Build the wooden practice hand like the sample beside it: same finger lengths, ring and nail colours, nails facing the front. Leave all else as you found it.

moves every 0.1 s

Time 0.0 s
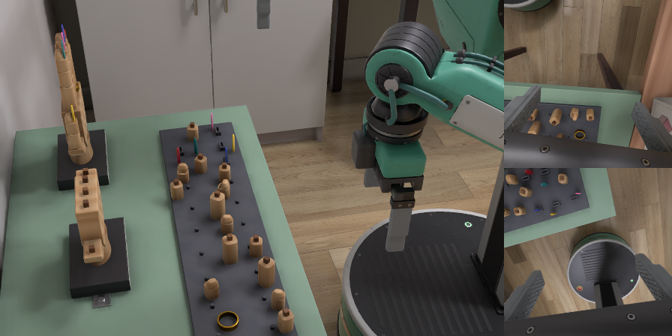C538 R500639532501600500490500600110e504595624 L539654419501600501510501401110e623625390

R501499501 L501499501
B505500500
B516500500
B530500500
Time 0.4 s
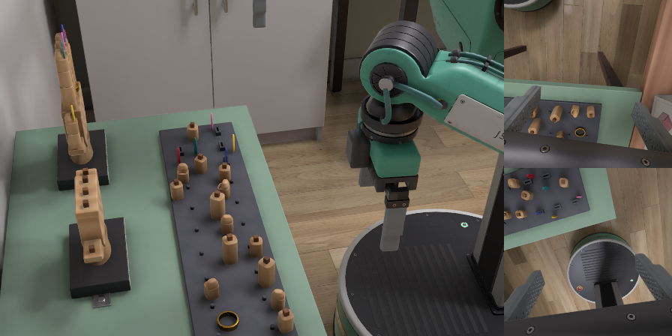C538 R497638532500600500490500600110e502595623 L536654419500600501510501401110e620625389

B540500501
B545500501
B542500500
B533500500
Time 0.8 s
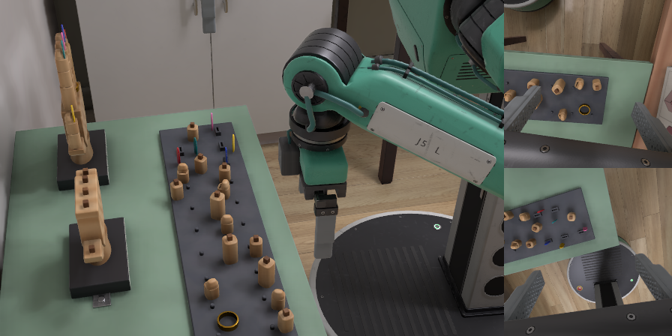C538 R477639529501600501490500600110e484595621 L516655417501600501510501401110e602625387

B518500500
hold
hold
hold
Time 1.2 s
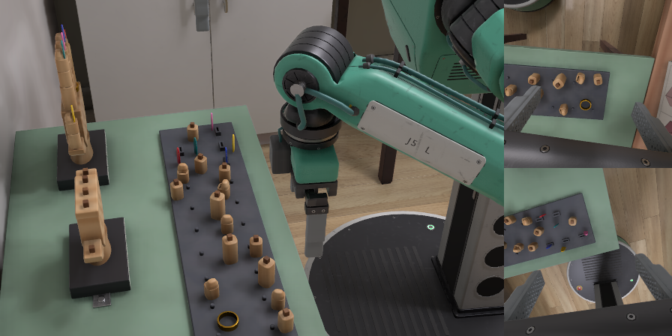C538 R476638529500600501490500599110e479595621 L515654417500600501510501401110e598626387

hold
hold
hold
hold
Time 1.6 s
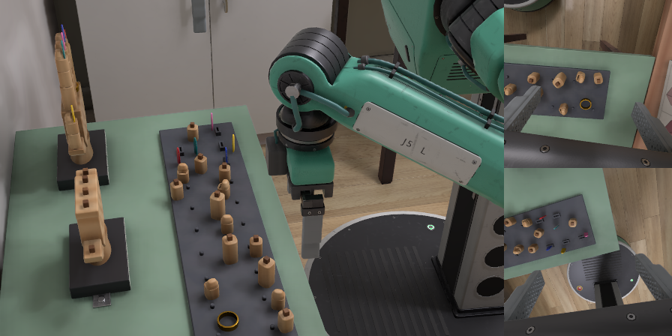C538 R475639529501600501490500600110e479595621 L514655417501600501510501401110e598625387

hold
hold
hold
hold
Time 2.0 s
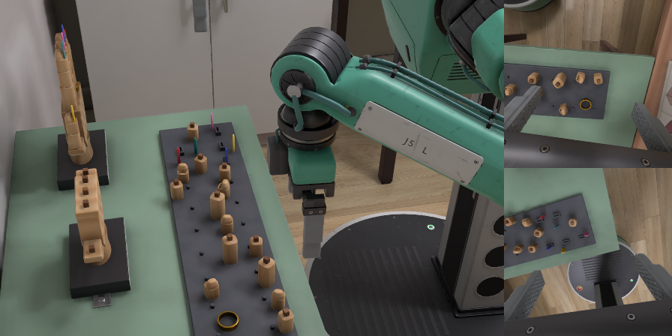C538 R475639529501600501490500600110e479595621 L514654417501600501510501401110e598625387

hold
L501499501500501500500
hold
L500499502500502500500
L499500502500502500500
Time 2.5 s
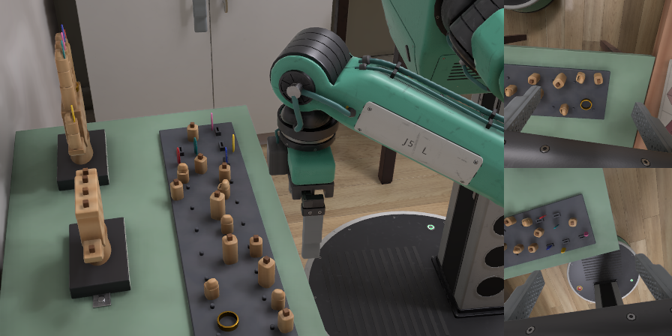C538 R475639529501600501490500600110e479595621 L514655417501600501508501400110e598625387

L499500502500503500500
L500500502500503500500
L500500502500504501500
L499500502500504501500
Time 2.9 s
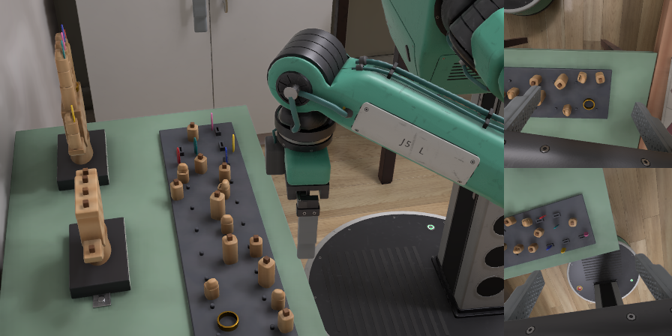C538 R475639529501600501490500600110e479595621 L514655417501600501503501400110e598625387

L499500502500504500500
Re499501499 L498500502500505500500e495501500
L498501502500506500500e495501500
L498500502500507500500
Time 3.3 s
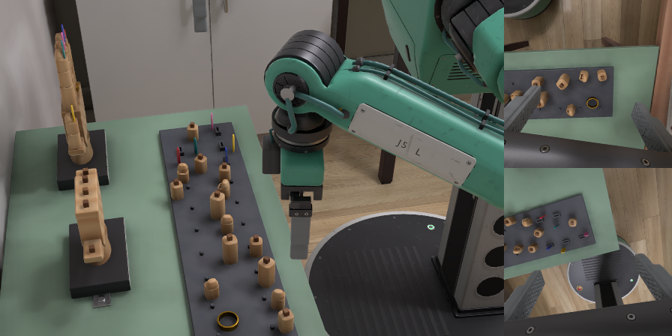C538 R475639529501600501490500600110e479595621 L512656418501600501496501400110e596625387

L499501502500507500500
L498501502500506500500
L498501501499507500500
Re499501499 L498500501499507500500e496500500
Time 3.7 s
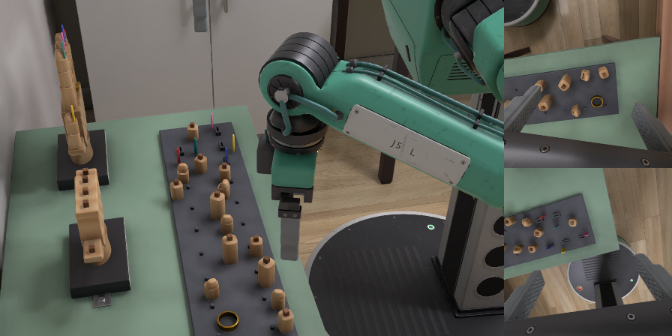C538 R475639529501600501490500600110e479595621 L511657418501600501486501401110e595624387

L498500502500507500500
L498500501500508501500
L498501501500508501500
L499501501500508500500
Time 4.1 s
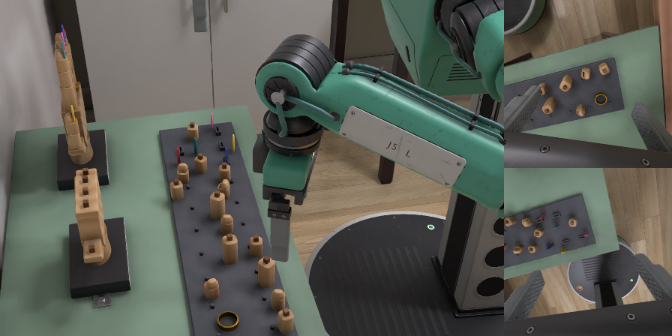C538 R475639529501600501490500600110e479595621 L510657418500600501475501403110e595625387

L499500500499509500500
L499500500499509500500
L499500500499508500500
L499500499499508500500
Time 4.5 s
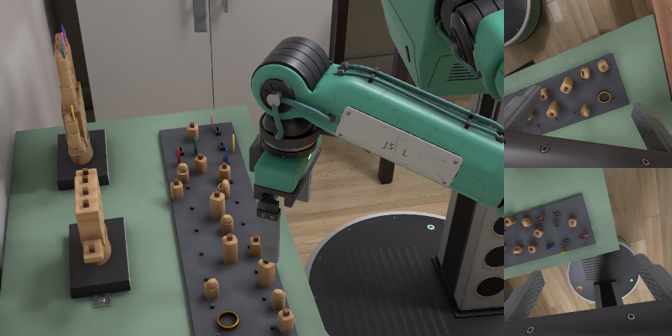C538 R475639529501600501490500600110e479595621 L509658418501600500462500407110e594623387

L499501499499509500500
L499501499499509500500
L500500499500508500500
L500500498500508500500
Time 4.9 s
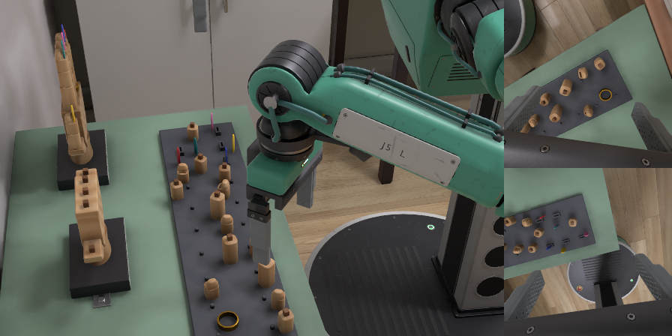C538 R475639529501600501490500600110e479595621 L508659417501600499451500413110e594623387

L500501498499508500500
L500501498499508500500e500499500
L501501498499508500500e501501500
L501501497500508500500
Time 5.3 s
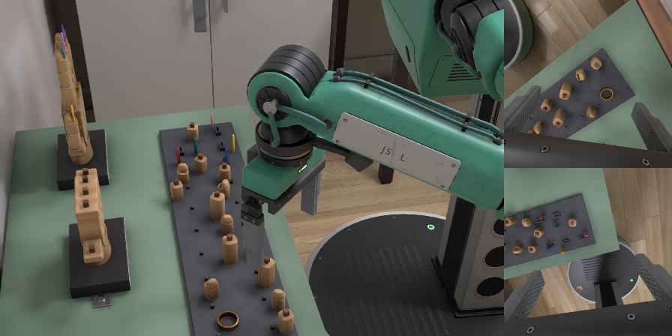C538 R475639529501600501490500600110e479596621 L508660415501600498440499420110e594623387

L501501497500508500500
L502501497499508500500
L502502497499508500500
L502502497500507500500e505485500
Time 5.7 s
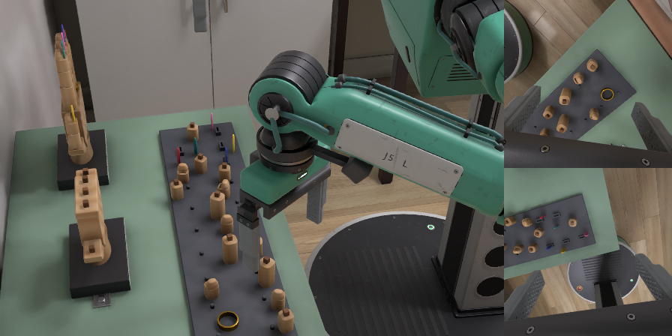C538 R475639529501600501490500600110e479596621 L508661413501600498431499428110e595625387

L502502497500507500500
L502508497500508500500
L502512496500510500500
L502508494500511500500
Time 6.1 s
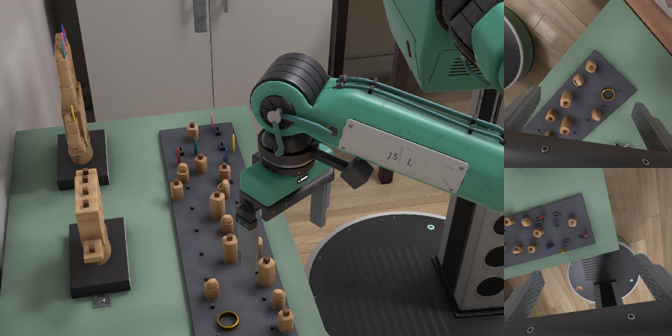C538 R475639529501600501490500600110e479594621 L509661412501600498426499432110e596622387

L502506495500511500500
L502503497500508500500
L502502499500506500500
L502503499500505500500
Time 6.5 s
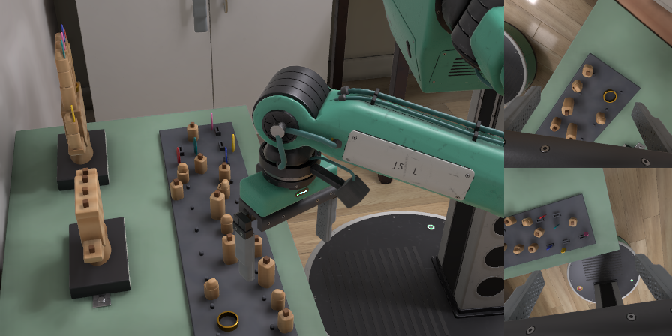C538 R475639529501600501490500600110e479594621 L509664410500600498418499443110e598622387

L502502499501505500500
L502502499501505500500
L501502500500505500500
L501502500500504500500
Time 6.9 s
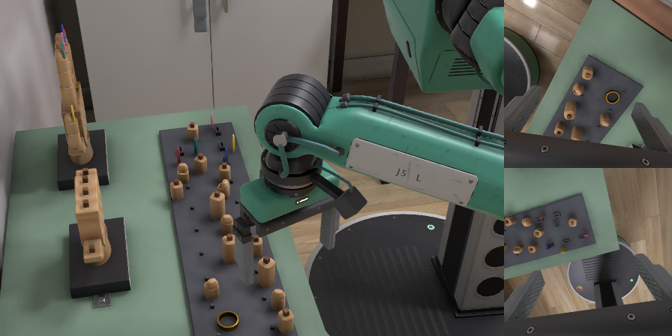C538 R475639529501600501490500600110e479594621 L510665409500600499414500449110e599623387

L501501500500504500500
L502501500500504500500
L502501500500503500500
L501501500501503500500
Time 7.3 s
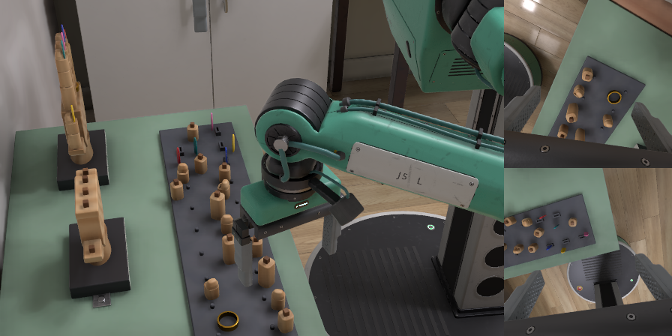C538 R475639529501600501490500600110e479594621 L510666409500600499411500454110e599623387

L501501500
L501501500500502500500
hold
L501500501500501501500
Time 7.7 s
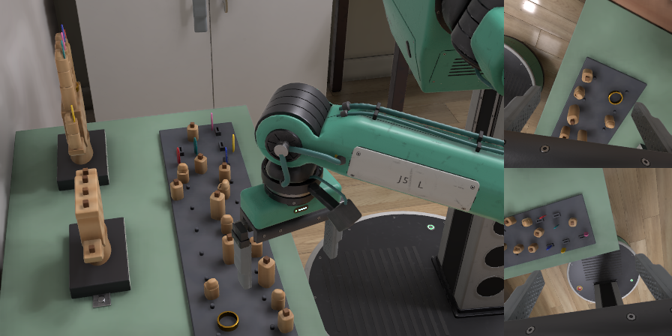C538 R475639529501600501490500600110e479594621 L510667408501600500410500457110e599623387

L501499501500501501500
L501499501500501500500
hold
hold
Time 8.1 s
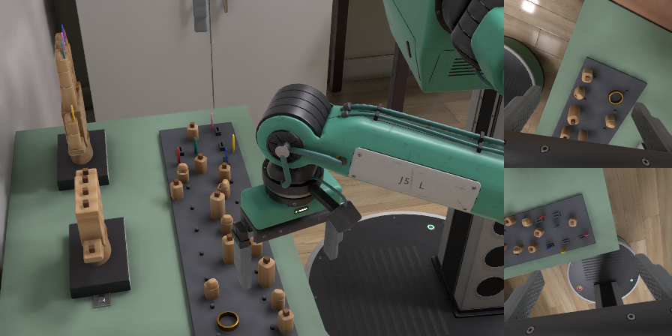C538 R475639529501600501490500600110e479594621 L510667408500600500409500458110e600623387

hold
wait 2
L500497503
L500497504
hold
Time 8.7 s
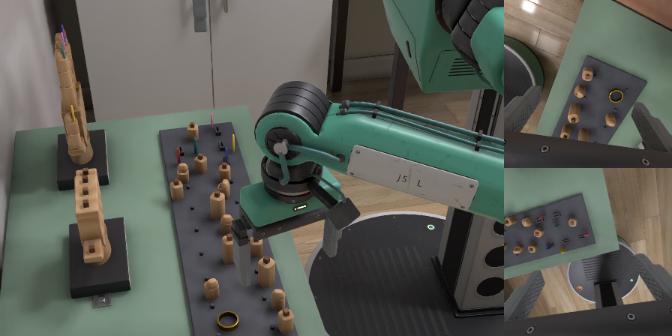C538 R475639529501600501490500600110e479594621 L510667409500600500409500458110e599623387

hold
R501499506498498503500 L501502501500500500460
R501498512497495506500 L501508501500500500460
R502497521494490511500 L501516501500500500460
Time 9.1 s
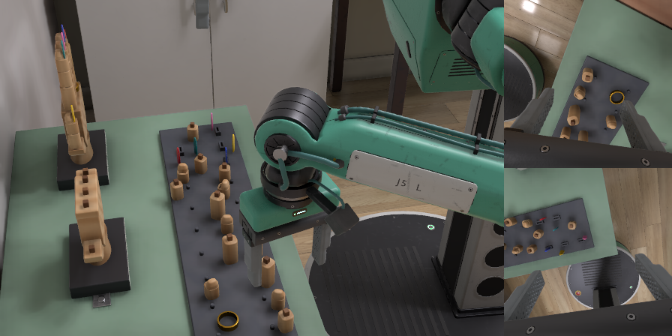C538 R475638532495600497485502599110e479594625 L510670409500600500409500458069e599623387

R502497528491487515500 L501523501500500500460
R503497532488485516500 L501524501500500500460
R503496532487484515500 L501521502500501500473
R503496531486485514500 L501515501
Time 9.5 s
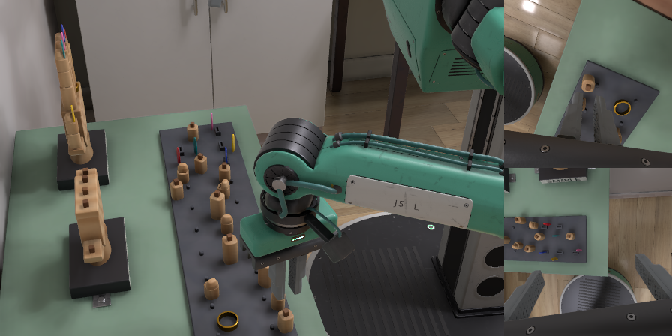C538 R476637545475594476461513591110e484598647 L510680409501600501409501459013e600624387

R504496530485485513500 L501509500
R505495531484485513500 L501504500
R506495531483485511500 L501500501
R507495530483484509500e547530561 Le497503500
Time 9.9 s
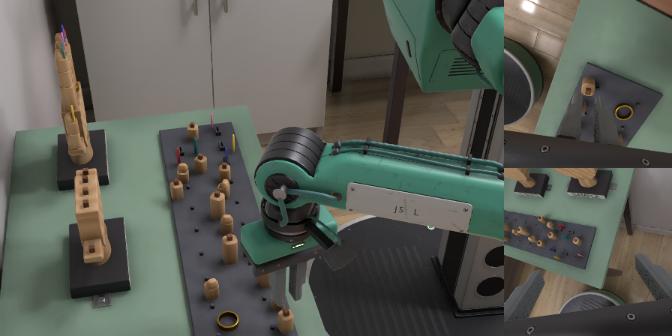C538 R478636558469579447439526575110e498611674 L510682409501600501409501459013e600624387

R507495530482484508500e554529555
R506494529482486507500e556526548
R506495526484487506500e553519538 Le498500501
R505496519488490504500
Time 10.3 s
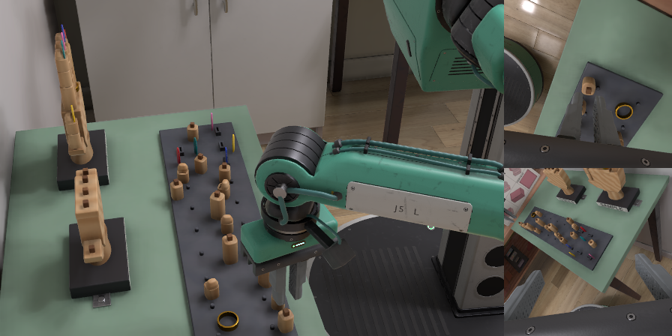C538 R480634570475560424422535553110e521621695 L510682409500600501409501459013e600625387

R503497512492494502500
hold
R501499502
R501499501500500500500
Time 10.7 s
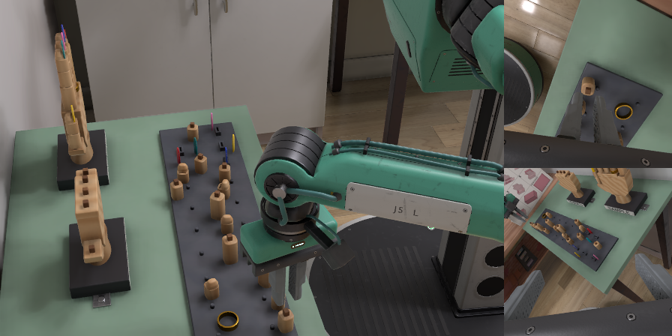C538 R480633572477556420420536548110e528623699 L510682409501600501409501459013e600625387

hold
hold
R501500500
L501500500
L502500499
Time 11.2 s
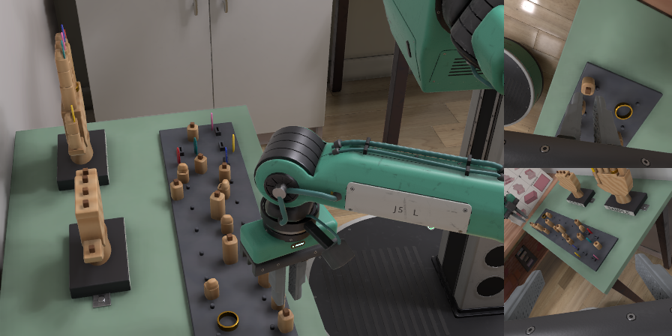C538 R480633572477556420420537548110e528623699 L510682409501600501409501459013e600625387

hold
L502499500
hold
L501499500
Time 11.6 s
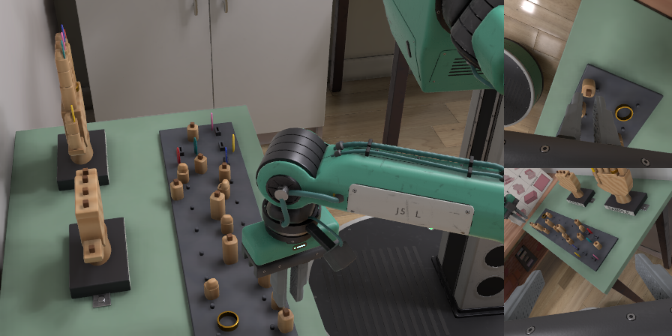C538 R480633572477556420420537548110e528623699 L510682409501600501409501459013e601625387

hold
L501503501
L500507501499499500500
L500511501
L500513501
